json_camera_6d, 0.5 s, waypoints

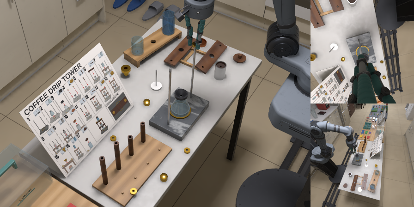R 145 -219 1602, 0 67 74, 99 10 -8, 22. Base. Camera 1369, 0 -67 -74
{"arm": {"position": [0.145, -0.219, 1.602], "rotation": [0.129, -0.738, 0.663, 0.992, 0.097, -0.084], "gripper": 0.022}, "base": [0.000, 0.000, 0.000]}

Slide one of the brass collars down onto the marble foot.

{"arm": {"position": [0.145, -0.214, 1.607], "rotation": [0.302, -0.708, 0.638, 0.953, 0.226, -0.200], "gripper": 0.018}, "base": [0.000, 0.000, 0.000]}
